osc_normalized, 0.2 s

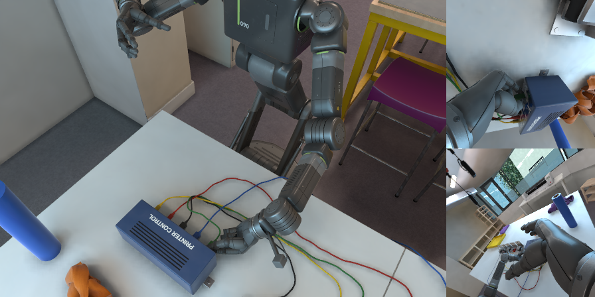R 441 -64 426, -4 98 -19, 99 6 9, 96, tips 15 -12 123, 21 106 124, 4 106 125, -13 107 122, -28 104 102. L 663 314 46, 71 -69 -11, 12 -3 99, 0, tips 15 -40 122, 15 -62 127, 7 -46 63, -10 -43 56, -22 -42 51. Base. Camera 914 599 953, -46 -42 -78, -64 76 -3

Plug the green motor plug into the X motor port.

[-0.006, 0.000, 0.002, 0.000, 0.000, 0.000, -1.00, 0.000, 0.000, 0.000, 0.000, 0.000, 0.000, 0.000, 0.000, 0.000, 0.000, 0.000, 0.000, 0.000, 0.000, 0.000, -0.003, 0.000, 0.003, 0.000, 0.000, 0.000, 1.00, -0.007, 0.004, 0.003, 0.000, 0.000, 0.000, 0.000, 0.000, 0.000, 0.000, 0.000, 0.000, 0.000, 0.000, 0.000, 0.000, 0.000, 0.000]
